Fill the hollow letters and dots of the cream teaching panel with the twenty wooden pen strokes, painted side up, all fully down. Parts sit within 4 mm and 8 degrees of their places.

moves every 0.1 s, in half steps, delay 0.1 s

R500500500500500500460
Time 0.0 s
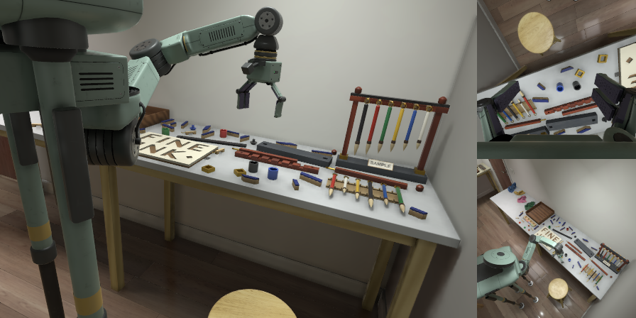C521 R519546465500600500427500568120e435516480

R504504503500496500460
R511508506500492500460
R522516511500484500460
R536524515500476500460
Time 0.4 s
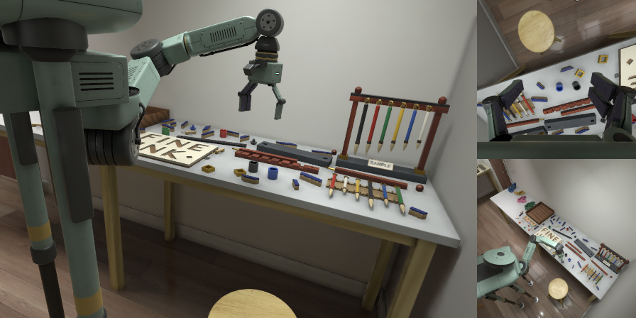C521 R520547466500600500424500565107e436516480

R545532519500468500460
R549536522500462500460
R552538525500460498460
R552538525500460498460
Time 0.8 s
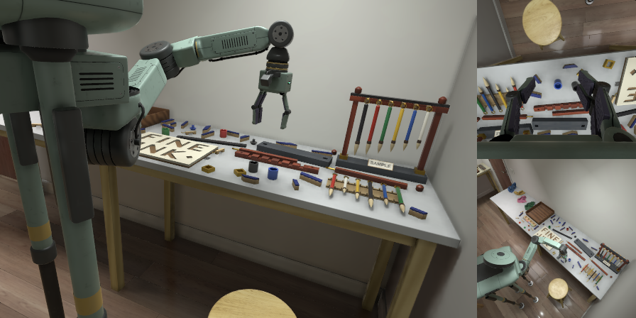C521 R530554470499600500411500545071e442517480

R552536523500460498468
R552536523502460500500
R552536523502460500500
R551536522500460498500
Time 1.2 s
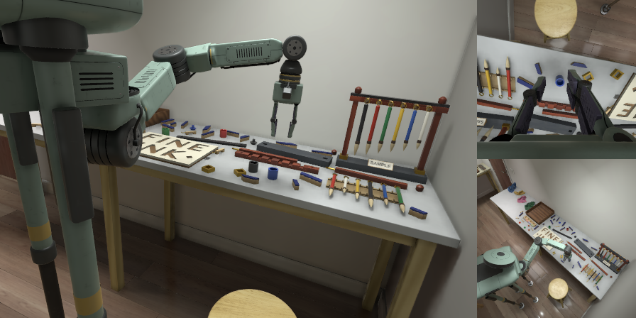C521 R541562475499600500402499517035e451518479

R552538525500460498500
R552538525500460498500
R552538525502460498500
R551536522502462498500
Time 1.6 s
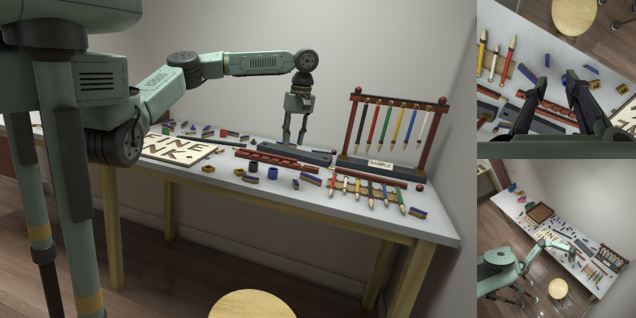C521 R552570480500600500401500487034e461522478

R551536522500462500500
R552536523500460500500
R552538523500460498500
R552538523502460498500
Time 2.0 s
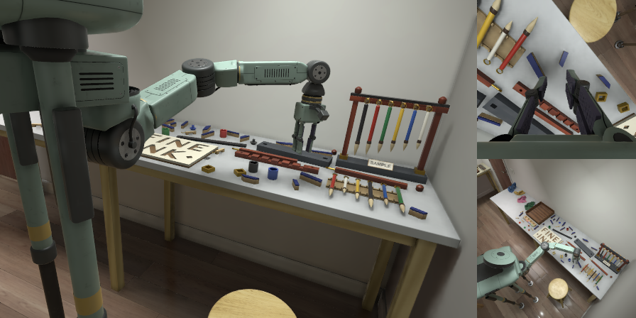C521 R562578485499600499408499460034e472526475

R550538524502462498500
R549538522500462498500
R539542518500466498500
R528544512502474500500
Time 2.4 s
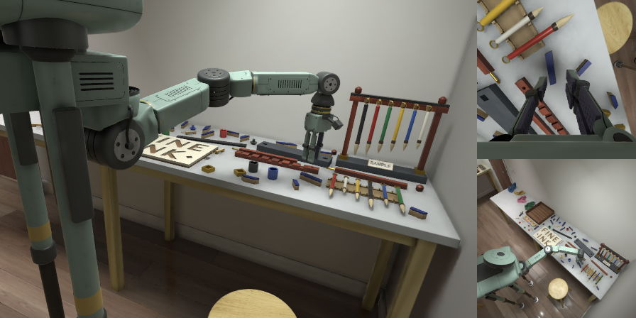C521 R573586490500600499423499436034e484531470

R515542507502486500500
R507532504500494498500
R502520502
R500510500
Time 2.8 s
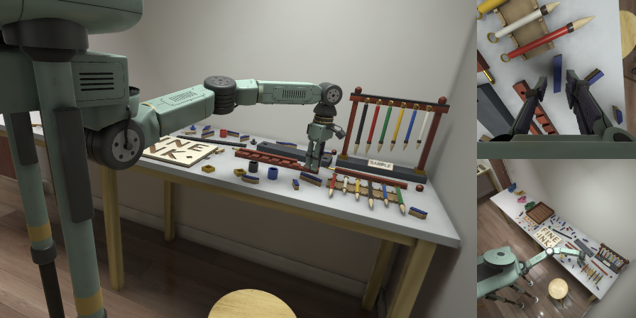C521 R576594492500600500430500429034e488536468

R498506500
hold
hold
hold
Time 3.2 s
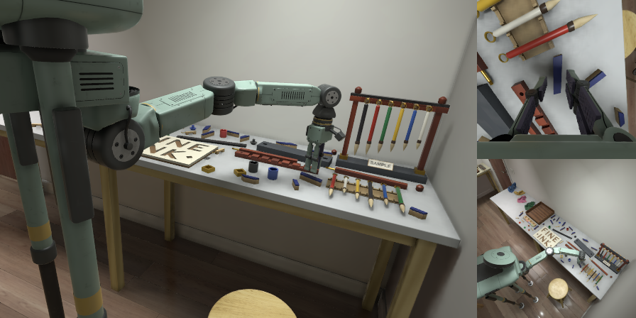C521 R575595492500600500430500429034e488537469

R500512498
R498524498
R496534499
R496538499
R498534500
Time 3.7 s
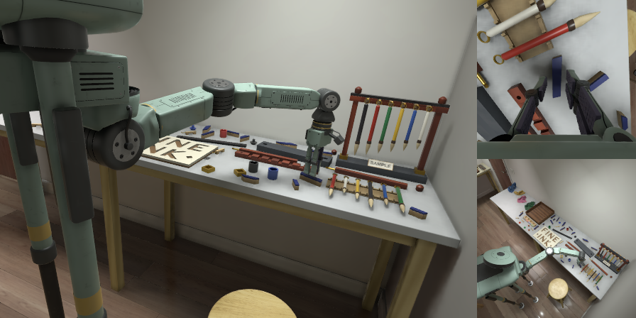C521 R575599491500600500430500429034e487539470

R500526500
R500514500
hold
hold
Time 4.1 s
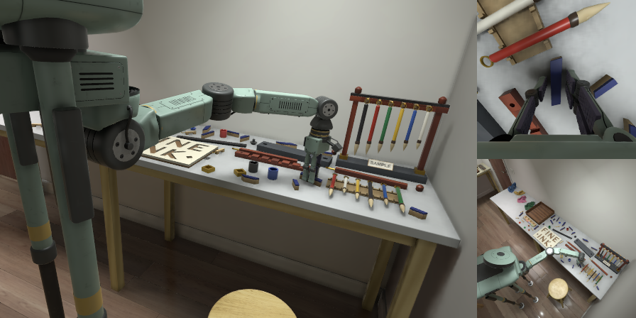C521 R575605491500600500430500429034e486541471

R500498500500502500466
hold
hold
hold
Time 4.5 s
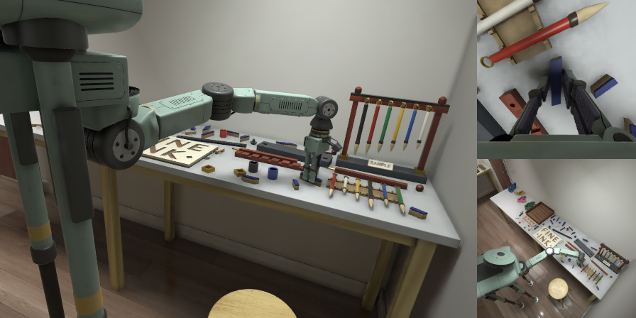C521 R575604491500600500429500430022e486541471

hold
hold
hold
hold
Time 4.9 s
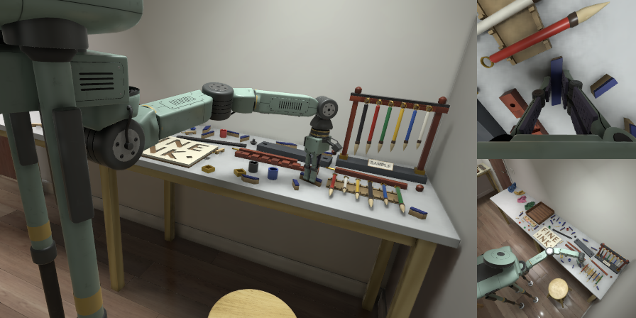C521 R575604491500600500429500429017e486541471

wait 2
R500488500
R500470500500498500500
R500442500500492500500
R494420501500486500500
R470414508500476500500
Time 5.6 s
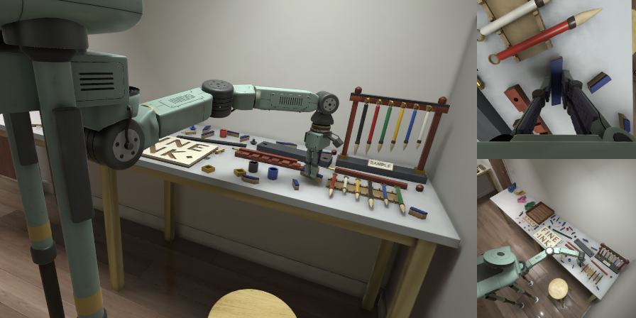C521 R575598491500600500431500428017e487538470

R442426517500466502500
R417454526500462502500
R404480530500460500500
R395496534498460500500
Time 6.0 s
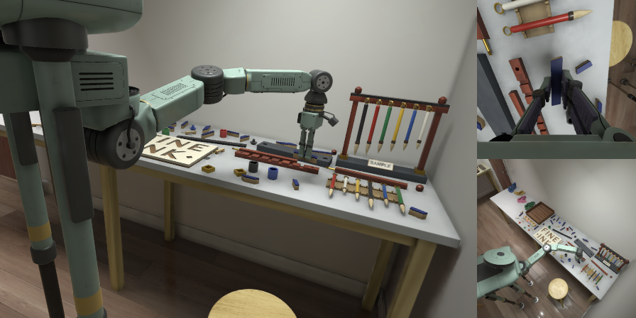C521 R564583494500600501448500415017e476529474

R394498531498460502500e396476530
R394500531498460502500e402474521
R396502530500460502500e401480515
R398502530498462500500e404484509
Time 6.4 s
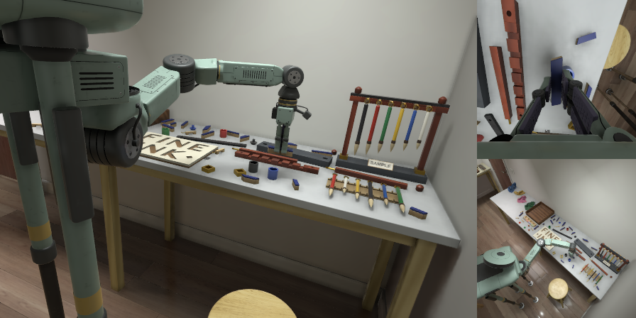C521 R542583501500600501475501403017e454524481

R398500530498462500500e406500510
R394500531500460502500e404514509
R398500530500460502500
R400502531500462502500
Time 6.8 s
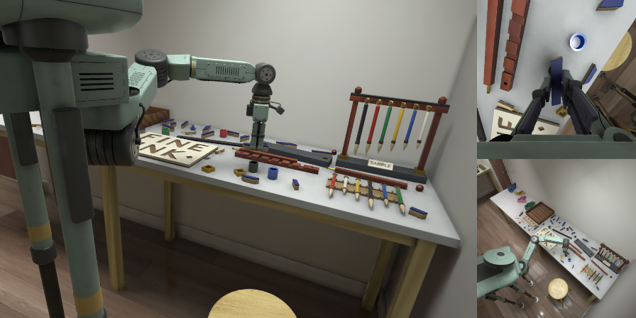C521 R520583507500600500503500400017e433523483

R396500532500460502500
R396500532500460500500
R400500531498462500500
R400500529498462500500
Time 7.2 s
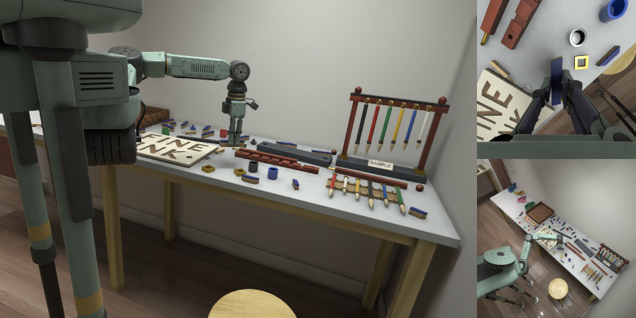C521 R499583513500600501532500405017e414522480

R400500531500462502500e426522481
R400500531500462502500e429526479
R396500532500460502500e430514472
R398498530500462500500e439498467
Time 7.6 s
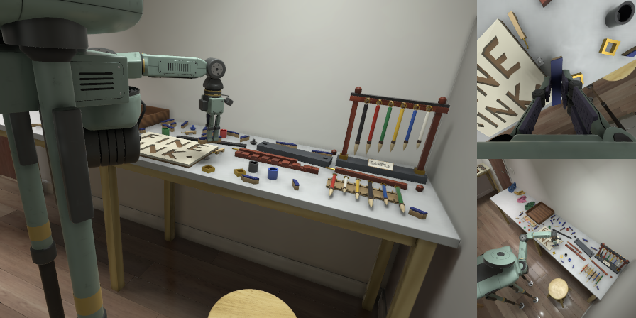C521 R477583519500600500557500418017e398525475

R398500530500462500500
R398502530500460502500
R400504529500462502500
R405516528500462502500
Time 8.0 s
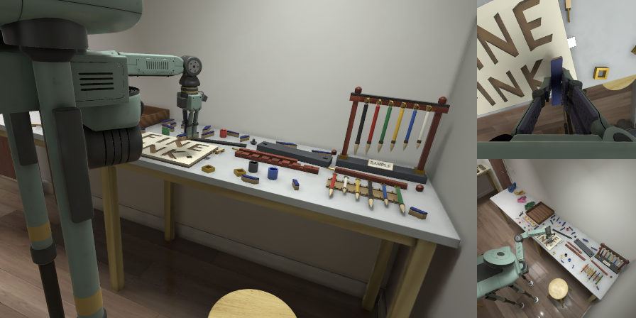C521 R455583526500600500578500438017e386524468

R415534526500464500500
R443552519502472500500
R476558507502482500500
R494548501
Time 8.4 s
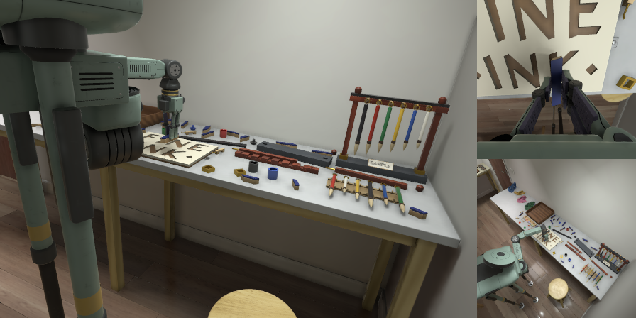C521 R438589531501600500591499459017e378527463

R500532500
R500516500
R500508500500500500500
R500504500
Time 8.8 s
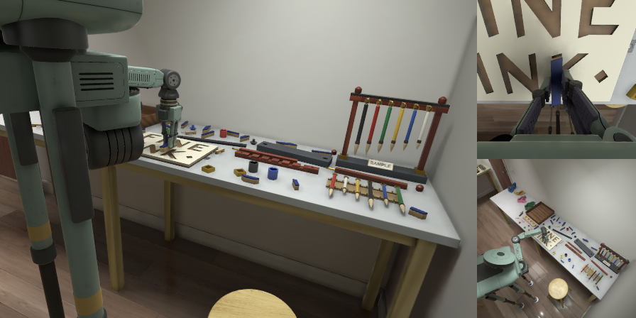C521 R437597531500600500593500462017e377530463

hold
hold
hold
R502504502
R502510502
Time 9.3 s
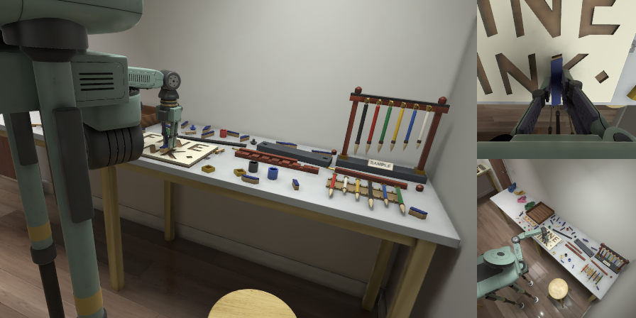C521 R437597531500600500593500463017e377531463

R502512502
R500510500
R500508500
R500508498
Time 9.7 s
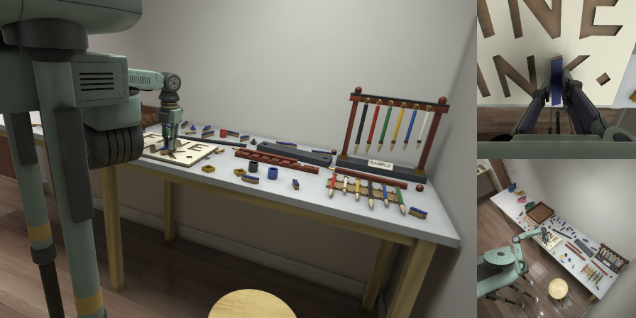C521 R438599531500600500593500463017e378532464

R500508500
R500508500
R500508500
R500508500
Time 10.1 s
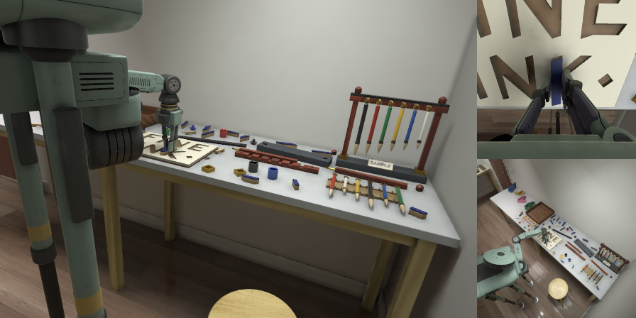C521 R438601531500600500593500463017e377532464

R500508500
R500506500
hold
hold
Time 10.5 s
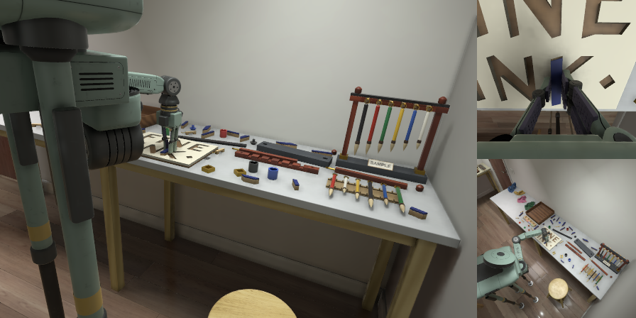C521 R438603531500600500593500463017e377533464

R500502500500500500510
R500502500500500500506
hold
hold
R500494500
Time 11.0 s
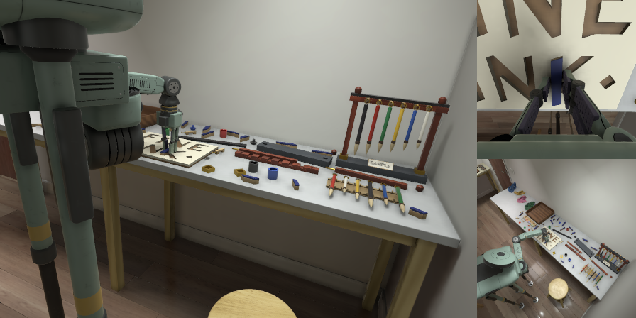C521 R438603531500600500593500463023e377533464

R500486500
R500468500
R500450500
R500440500500500500497
